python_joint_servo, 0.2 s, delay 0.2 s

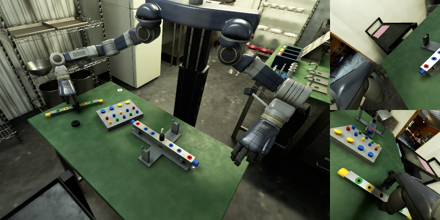R joints 84 61 -77 63 96 -83 -86, 416 -471 892, 0 1 -100, 52 86 1, 39, tips 15 20 124, 24 73 126, 7 74 125, -10 40 66, -21 39 60. L joints 87 68 -68 103 80 -79 -11, 442 376 1059, 0 -1 -100, -94 35 -1, 37, tips 15 -21 125, 23 -72 125, 6 -73 125, -10 -40 66, -21 -39 59. Torso joints 629. Base. Camera 881 301 1527, -69 -33 -64, -48 88 6
right.servo_j([1.473, 1.070, -1.349, 1.101, 1.681, -1.457, -1.499])
right.gripper.move(0.039)
right.move_thumb(0.015, 0.020, 0.124)
right.move_index(0.024, 0.073, 0.126)
right.move_middle(0.007, 0.074, 0.125)
right.move_ring(-0.010, 0.040, 0.066)
right.move_little(-0.021, 0.039, 0.060)
left.servo_j([1.522, 1.191, -1.182, 1.806, 1.394, -1.374, -0.199])
left.gripper.move(0.037)
left.move_thumb(0.015, -0.021, 0.125)
left.move_index(0.023, -0.072, 0.125)
left.move_middle(0.006, -0.073, 0.125)
left.move_ring(-0.010, -0.040, 0.066)
left.move_little(-0.021, -0.039, 0.059)
torso.move(0.629)
base.move(0.000, 0.000, 0.000)

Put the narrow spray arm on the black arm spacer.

right.servo_j([1.463, 1.036, -1.355, 1.062, 1.659, -1.434, -1.540])
right.gripper.move(0.026)
right.move_thumb(0.015, 0.025, 0.124)
right.move_index(0.024, 0.064, 0.126)
right.move_middle(0.007, 0.067, 0.125)
left.move_thumb(0.015, -0.020, 0.124)
left.move_ring(-0.010, -0.040, 0.065)
left.move_little(-0.021, -0.039, 0.060)
